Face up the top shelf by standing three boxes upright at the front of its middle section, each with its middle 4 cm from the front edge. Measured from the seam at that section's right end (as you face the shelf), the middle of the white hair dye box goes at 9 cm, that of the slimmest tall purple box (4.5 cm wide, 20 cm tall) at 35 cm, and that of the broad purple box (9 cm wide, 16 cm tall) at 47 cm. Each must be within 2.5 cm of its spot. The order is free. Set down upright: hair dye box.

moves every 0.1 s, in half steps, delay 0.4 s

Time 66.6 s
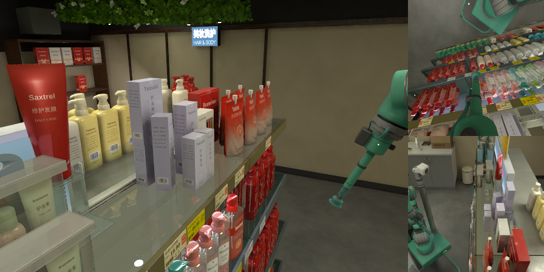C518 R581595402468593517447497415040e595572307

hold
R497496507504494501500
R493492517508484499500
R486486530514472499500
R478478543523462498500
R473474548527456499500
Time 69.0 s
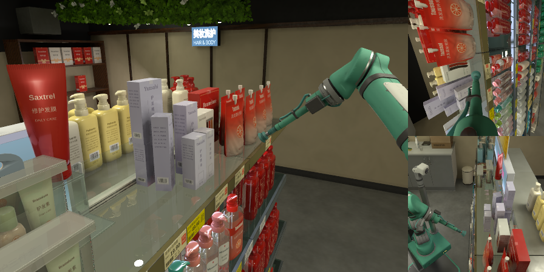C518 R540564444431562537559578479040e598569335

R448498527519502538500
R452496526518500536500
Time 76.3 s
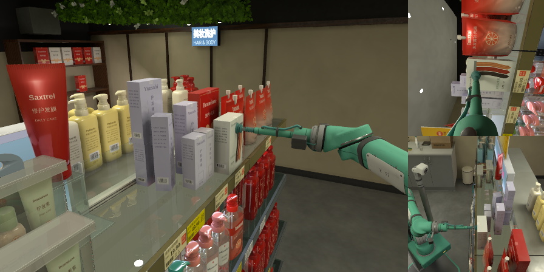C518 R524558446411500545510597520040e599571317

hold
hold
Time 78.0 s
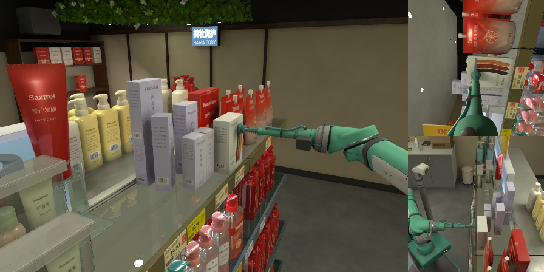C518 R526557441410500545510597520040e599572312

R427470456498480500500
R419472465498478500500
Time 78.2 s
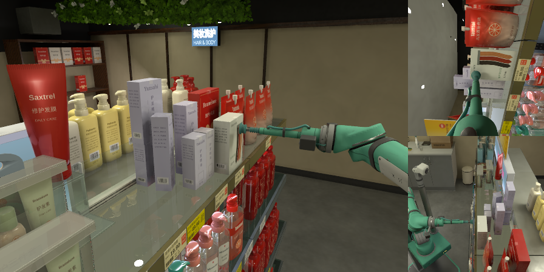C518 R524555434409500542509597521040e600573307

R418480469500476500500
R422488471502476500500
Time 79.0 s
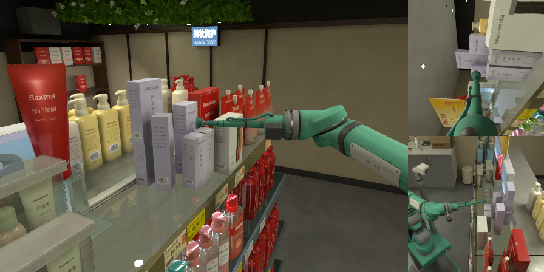C518 R493546414401500514503598522040e604571318

hold
R483500505500500500460
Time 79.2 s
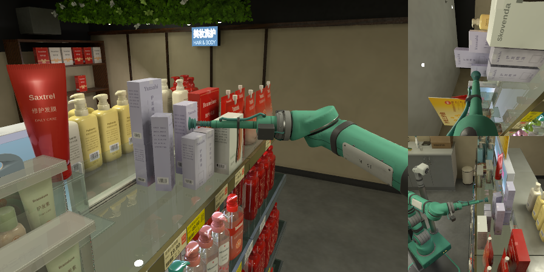C518 R491546414401500513503597522040e604571319

R464500510
R457502510
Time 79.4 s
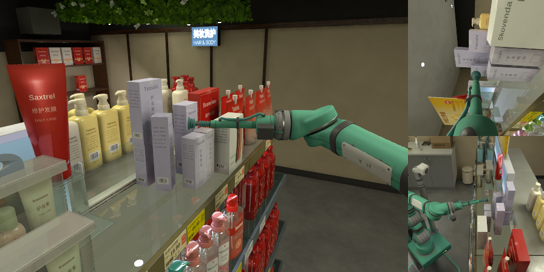C518 R491546414401500513503597522040e604570319

R466500506
R475498503
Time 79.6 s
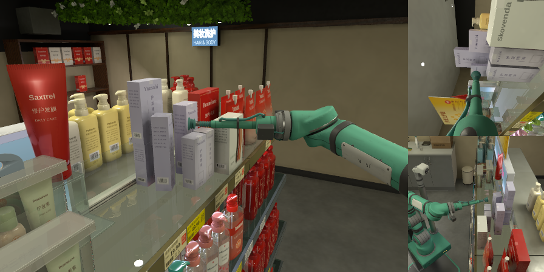C518 R491546414401500512503597522040e604570319

R483496503
R491498502
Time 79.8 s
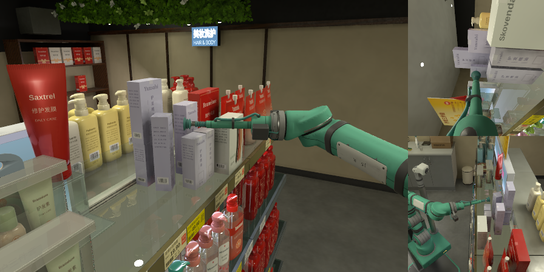C518 R487546415401500512503597522040e603570322

R500496500
R502486500
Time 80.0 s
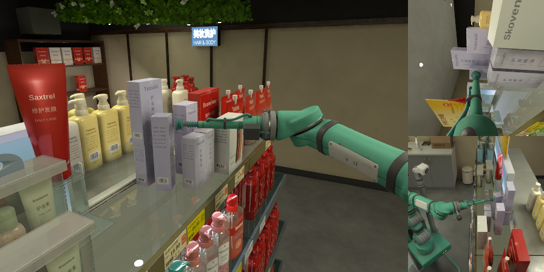C518 R482547416401500512503597522000e602570324

R500480500
R498486502
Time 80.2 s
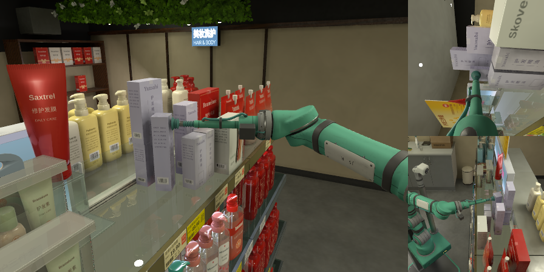C518 R480546416401500512503597522000e602570325

hold
hold
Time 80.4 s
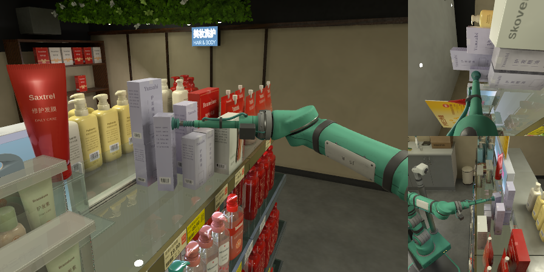C518 R481546416401500512503597522000e602570325

R496500501500500502500
hold
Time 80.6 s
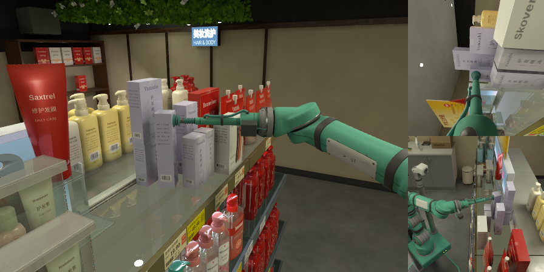C518 R481544416401500512503597522000e602570326

hold
hold
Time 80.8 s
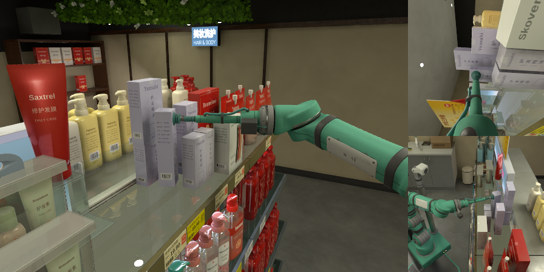C518 R481543416401500512503597522000e602570326

hold
R496500501
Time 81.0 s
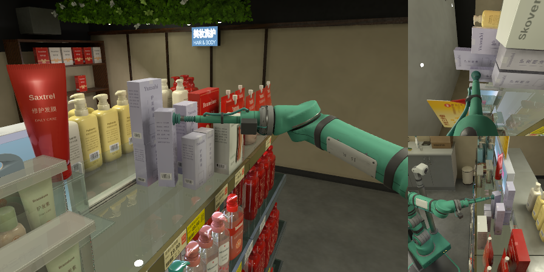C518 R481543416401500512502597522000e602570326

R493500503
hold
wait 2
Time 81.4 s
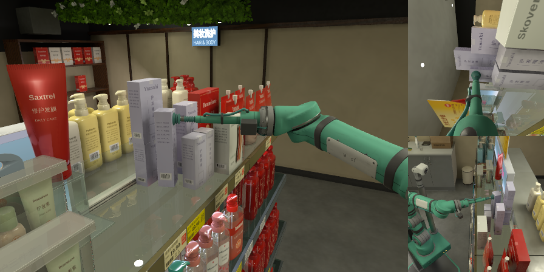C518 R481543416401499512502597522000e602570326

R496494487500506498500
R497488471500512498500
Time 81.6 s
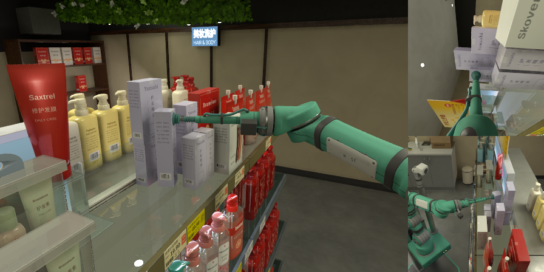C518 R481543416401499512502597522000e602570326

R505486452500518500500
R514494448500522500500
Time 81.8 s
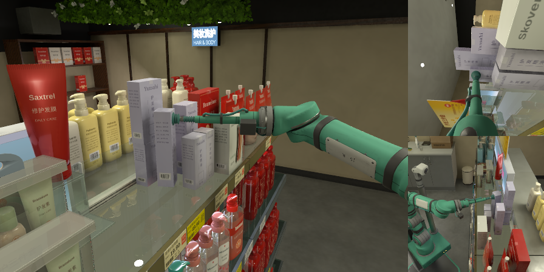C518 R481543416401499512502597522000e602570326

R522498449500520498500
R527500454498518498500
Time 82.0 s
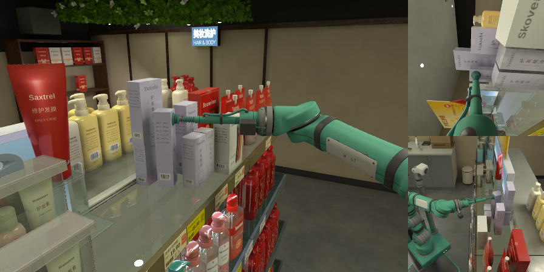C518 R481543415401500514503597522000e603570324

R526500456498518500500
R524500460500514500500
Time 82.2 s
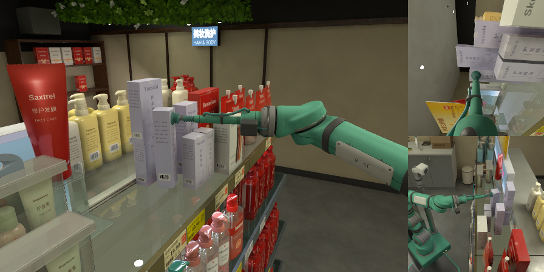C518 R482542410402500521505597523000e607571318

R518502471500510500500
R512506480498508500500
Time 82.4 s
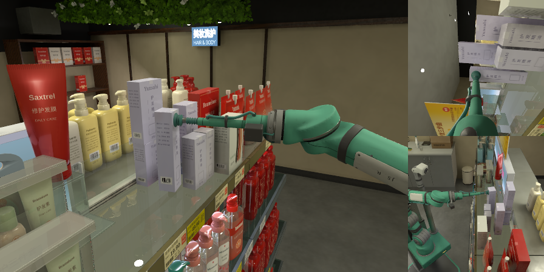C518 R485541403404500529507597523000e615573312

R510508479498506498500
R512506478498506498500
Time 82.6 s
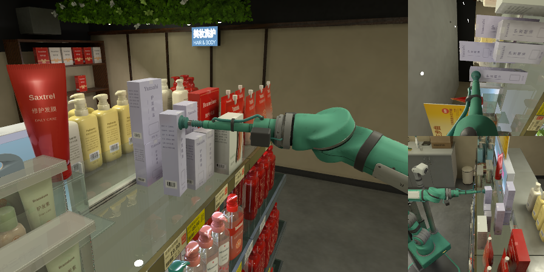C518 R488541398407500536508597522000e622575308

R512508482500506500500
R509514485500504502500
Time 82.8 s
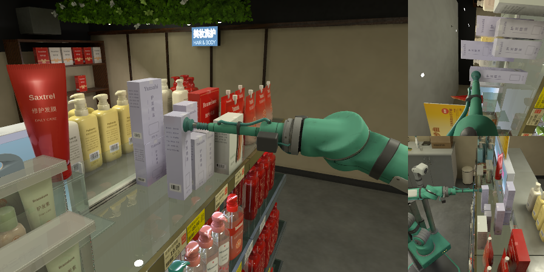C518 R491542394408500540509597522000e628577307

R504518491
R498514498
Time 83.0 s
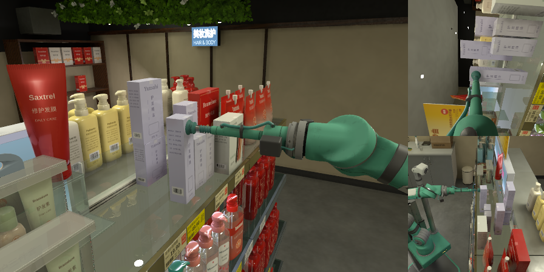C518 R492543392409500542510597521000e632578307

R498508502500502498530
R500504502
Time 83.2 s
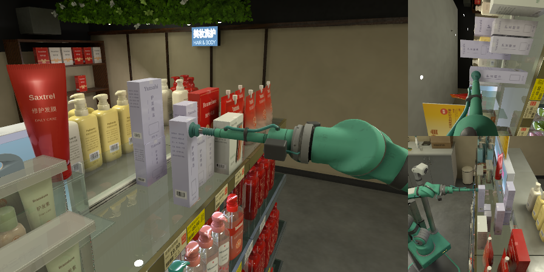C518 R494543389410500544511597521000e636580307

R500502500
hold
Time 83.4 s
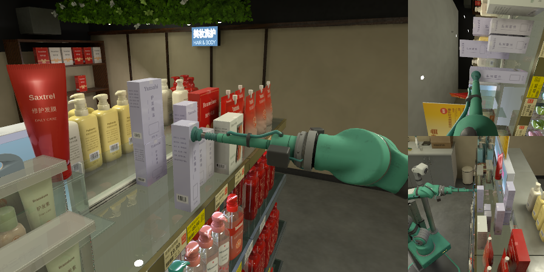C518 R495545388411500545510597520000e638581307

hold
hold
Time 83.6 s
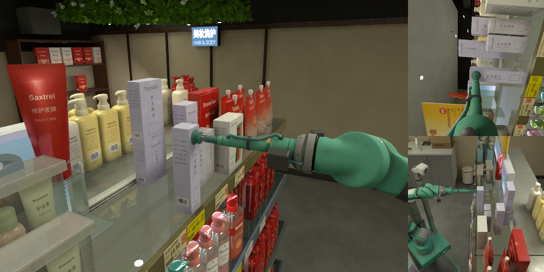C518 R495546388411500546511597520000e639581308

hold
hold
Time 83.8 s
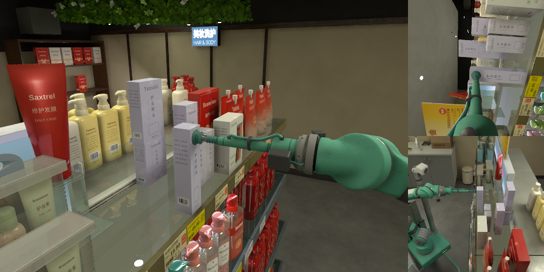C518 R495546388411500546511597521040e639581308

hold
hold
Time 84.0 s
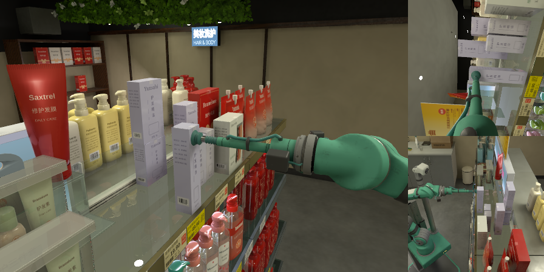C518 R495547388411500546511597521040e640582307

R502498502
R504498503
hold
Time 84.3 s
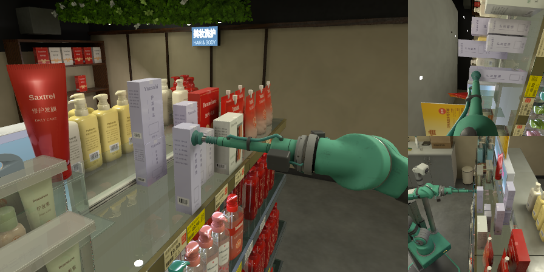C518 R495547388411500546511597521040e640582307

hold
R512498502494500491500
R524498504487500481500
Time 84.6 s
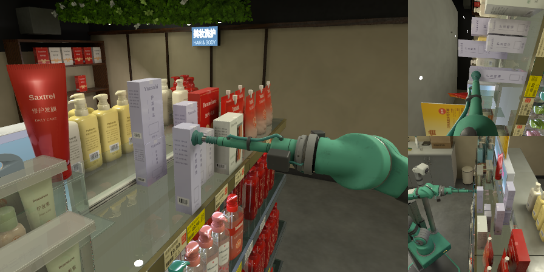C518 R495546388411500546511597521040e640582307

R534492516488498477500
R539488532488498477500
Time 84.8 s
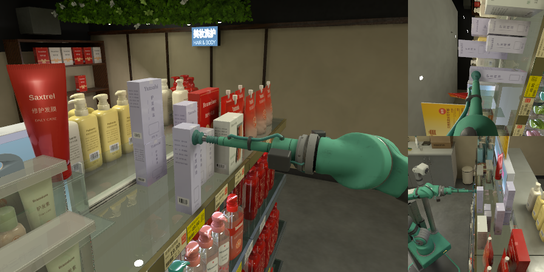C518 R495546388411500546511597521040e640582307

R531482542489498482500
R517480552491498484500
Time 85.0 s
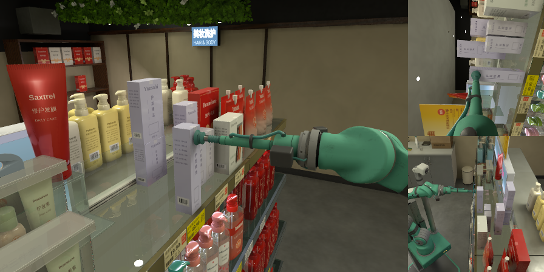C518 R497546388411506546515597517040e639582307

R491480559496500489500
R466478563
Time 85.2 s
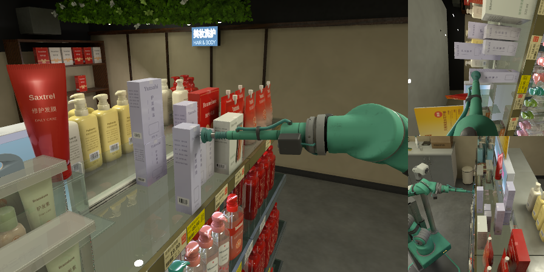C518 R502545391412518544526596512040e631580302

R444476563503500507500
R432476561509502518500
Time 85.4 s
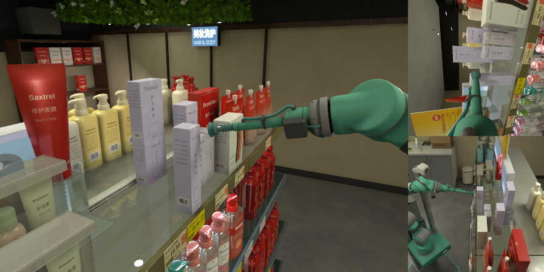C518 R504543395413523543530595510040e627578302

R428474558514502525500
R431472554515502529500
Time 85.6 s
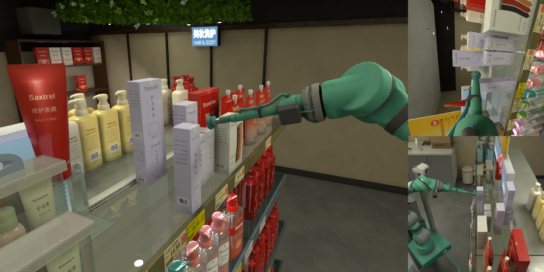C518 R502541402414527543534594509040e619575306

R440480548511502527500
R455486534509502520500
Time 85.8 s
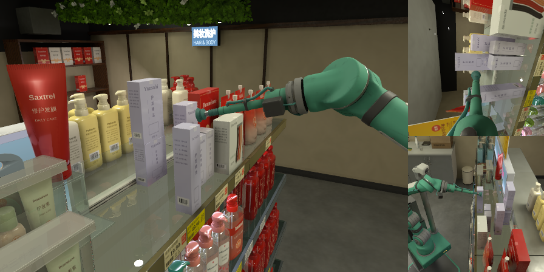C518 R495539409413524543531595510040e614572312

R474492520506500511500
hold
